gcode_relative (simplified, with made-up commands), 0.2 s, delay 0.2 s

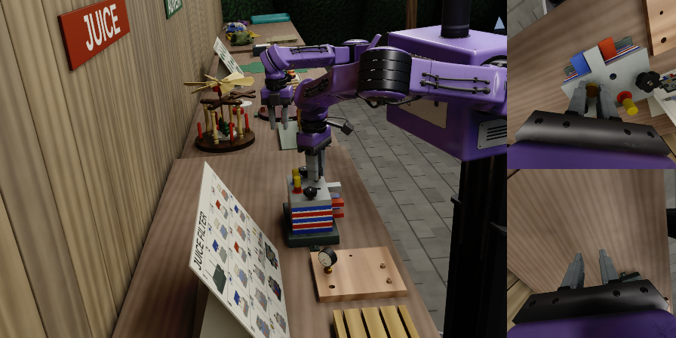R 351 -435 1031, -1 0 -100, -86 51 0, 30. L 362 -111 996, 0 0 -100, 79 62 0, 23. Base. Camera 817 1016 1548, -23 -89 -40, -96 28 -8

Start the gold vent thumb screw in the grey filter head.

T2 G91 G1 X0.0 Y0.0 Z0.0 A0.0 B0.0 C0.0 S38.0
